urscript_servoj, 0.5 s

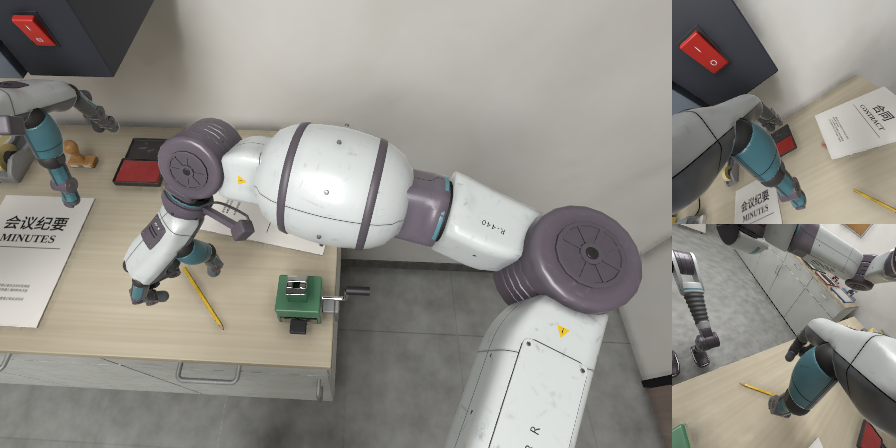R joints 134 30 -87 110 -54 69 131, 551 86 129, 0 0 -100, -57 82 0, 44, tips 22 12 152, 23 99 147, 8 54 93. L joints 132 56 -65 117 -105 97 -123, 692 222 272, 0 0 -100, -100 0 0, 119, tips 22 14 152, 30 -130 154, 6 -130 154. Torso joints 293. Camera 336 -181 711, 50 4 -86, 5 -100 -1
servoj([2.3313, 0.5314, -1.5170, 1.9165, -0.9397, 1.1997, 2.2894]) # right
rq_move(160) # right
set_thumb([0.022, 0.012, 0.152]) # right
set_index([0.023, 0.099, 0.147]) # right
set_middle([0.008, 0.054, 0.093]) # right
servoj([2.3048, 0.9816, -1.1326, 2.0506, -1.8339, 1.6872, -2.1520]) # left
rq_move(0) # left
set_thumb([0.022, 0.014, 0.152]) # left
set_index([0.030, -0.130, 0.154]) # left
set_middle([0.006, -0.130, 0.154]) # left
set_torso([0.293])

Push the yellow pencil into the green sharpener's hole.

servoj([2.2807, 0.4768, -1.5495, 1.8446, -0.9888, 1.1755, 2.2469]) # right
rq_move(209) # right
set_thumb([0.024, 0.030, 0.133]) # right
set_index([0.025, 0.086, 0.135]) # right
